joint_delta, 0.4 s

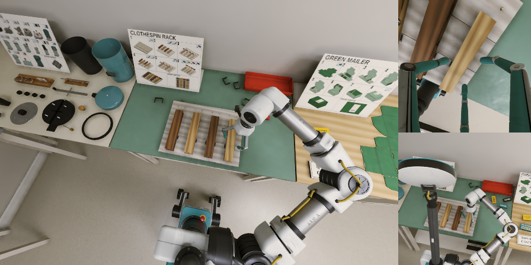R joints 125 43 -90 99 -74 99 -32, 554 -128 912, 0 2 -100, -2 -100 -2, 80, tips 0 -46 200, 40 23 200, -40 23 199. Torso joints 151. Base. Camera 281 3 1634, 35 7 -93, 18 -98 -1

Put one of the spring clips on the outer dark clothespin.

R501489499496500501506501t500500500i500500500m500500500 B535540500
